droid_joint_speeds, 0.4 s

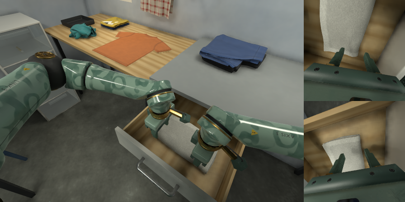R joints 91 21 -98 109 -145 103 165, 454 -49 764, 12 -4 -99, -95 28 -13, 60. L joints 95 33 -100 107 -135 89 125, 501 115 763, 12 -2 -99, -95 28 -12, 60. Torso joints 211. Base. Head 22 46. Camera 199 30 1244, 64 26 -72, 38 -93 0

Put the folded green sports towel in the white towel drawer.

[0.36, 0.07, 0.20, -0.04, 0.32, 0.22, -0.32, 0.45, 0.33, -0.07, 0.17, -0.12, 0.28, 0.29, -0.25, 0.46, 0.000, 0.000, 0.000, 0.000, 0.00, 0.00]
